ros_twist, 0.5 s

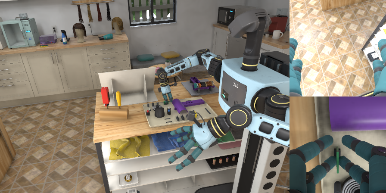R 273 -541 36, -21 0 -98, -1 100 0, 11, tips 19 -14 131, 19 13 131, -19 7 130, -19 -8 130. L 463 276 316, 75 -25 -61, -32 -95 0, 112, tips 19 66 131, 19 -66 131, -19 -66 131, -19 66 131. Base. Camera 625 792 793, -12 -88 -46, -98 16 -6

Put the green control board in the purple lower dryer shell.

right_twist: {linear: {x: 0.000, y: -0.001, z: 0.002}, angular: {x: 0.00, y: 0.00, z: 0.00}}
right_gripper: {position: 0.012}
right_thumb: {thumb_x: 0.000, thumb_y: 0.000, thumb_z: 0.000}
right_index: {index_x: 0.000, index_y: 0.000, index_z: 0.000}
right_middle: {middle_x: 0.000, middle_y: -0.007, middle_z: -0.007}
right_ring: {ring_x: 0.000, ring_y: 0.005, ring_z: -0.003}
left_twist: {linear: {x: 0.000, y: 0.000, z: 0.000}, angular: {x: 0.00, y: 0.00, z: 0.00}}
left_gripper: {position: 0.112}
left_thumb: {thumb_x: 0.000, thumb_y: 0.000, thumb_z: 0.000}
left_index: {index_x: 0.000, index_y: 0.000, index_z: 0.000}
left_middle: {middle_x: 0.000, middle_y: 0.000, middle_z: 0.000}
left_ring: {ring_x: 0.000, ring_y: 0.000, ring_z: 0.000}
cmd_vel: {linear: {x: 0.000, y: 0.000}, angular: {z: 0.000}}
